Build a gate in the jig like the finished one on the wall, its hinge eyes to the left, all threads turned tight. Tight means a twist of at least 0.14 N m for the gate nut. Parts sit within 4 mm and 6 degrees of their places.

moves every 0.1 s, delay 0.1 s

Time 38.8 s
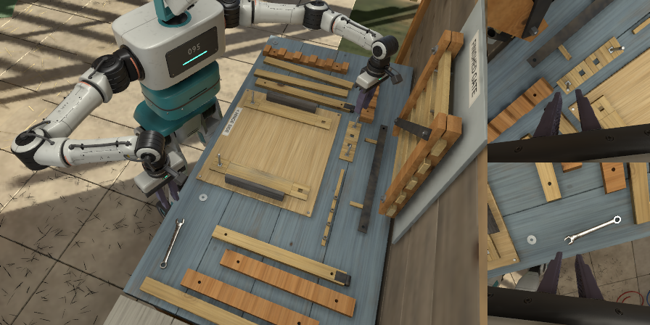C555 R444728373501600500429500430027e370669378 L609731473500600500422500438028e564672532

hold
hold
L501513500
L501526500
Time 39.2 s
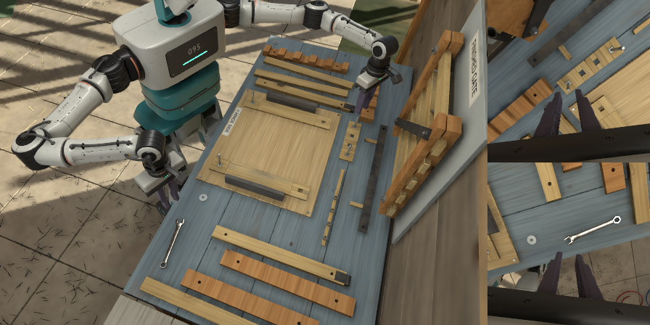C555 R445728373500600500429500430027e370669378 L609731473500600500422500438028e564672532

L500530500
L500527500
L500522500
L500517500
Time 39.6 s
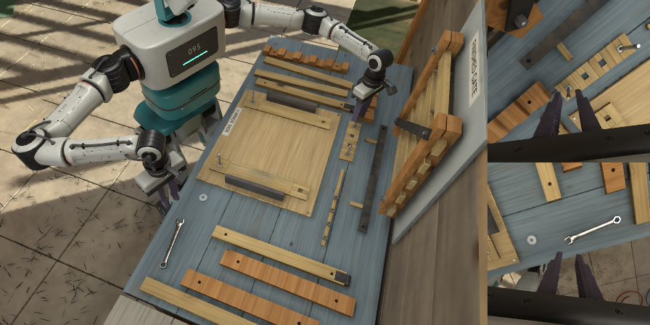C555 R445728373500600500429500430027e370669378 L610744473500600500422500438028e563677533

L500509500
hold
hold
L500500500500500500472
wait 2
